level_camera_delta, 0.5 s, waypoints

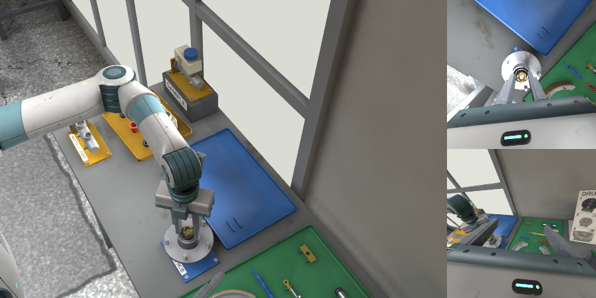R 46 779 289, 47 43 77, 71 35 -62, 128. L -79 1004 573, 0 100 0, 97 0 -23, 35. Camera 1130, 1 77 64, 100 -1 0

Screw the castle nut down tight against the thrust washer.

R500500500 L501500500500500500481
